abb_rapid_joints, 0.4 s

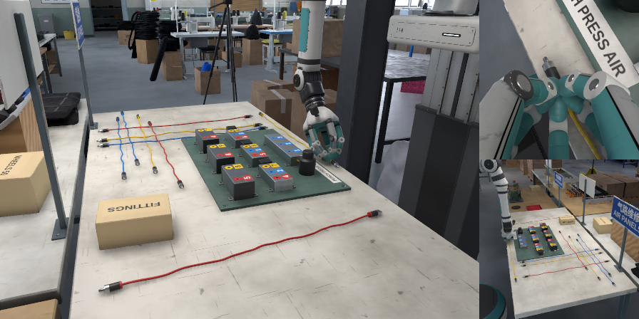R joints 21 65 115 69 40 1, 415 26 23, 0 64 -77, 0 -77 -64, 3, tips 0 -9 145, 9 -3 145, 7 8 145, -6 7 145, -9 -3 145. Torso joints 859. Base. Camera 1000 887 437, -31 -87 -39, -94 33 0
MoveAbsJ [20.9,65.0,114.5,68.6,40.1,0.8], vmax, fine, tool0;
g_MoveTo 2.9;
Set_thumb [0.0,-8.7,144.9];
Set_index [9.1,-3.0,145.2];
Set_middle [6.6,7.5,145.2];
Set_ring [-6.2,7.2,145.5];
Set_little [-9.2,-3.2,145.3];
Set_torso [859.1];
Set_base [0.0,0.0,0.0];

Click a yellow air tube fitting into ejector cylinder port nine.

MoveAbsJ [20.9,60.5,117.5,67.0,40.6,2.9], vmax, fine, tool0;
g_MoveTo 0.0;
Set_thumb [0.0,3.0,137.5];
Set_index [-8.8,2.8,132.5];
Set_middle [-5.6,-7.2,132.5];
Set_ring [6.0,-7.9,132.7];
Set_little [9.3,2.7,132.6];
